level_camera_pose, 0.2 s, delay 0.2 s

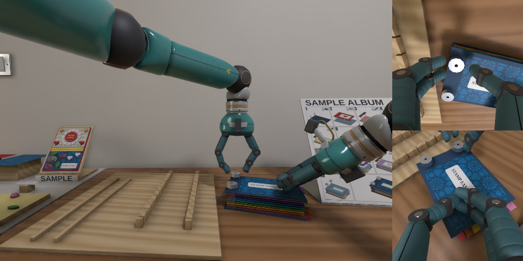R 198 148 416, -54 63 56, 72 -1 70, 0, tips 0 -5 145, 12 4 146, -12 3 145. L 110 139 516, 1 100 0, 99 -1 -12, 34, tips 0 26 145, 12 -25 146, -12 -24 146. Base. Head 36 4. Camera 213, 0 8 100, 100 0 0
R549537354446563556572499570000t500500500i500500500m500500500 L527535379501600500599499488034t500500500i500500500m500500500 B500500500 E500500

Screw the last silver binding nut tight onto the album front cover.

R550538354446563556572500570000t500502499i500499499 L527535379501600500569499573034
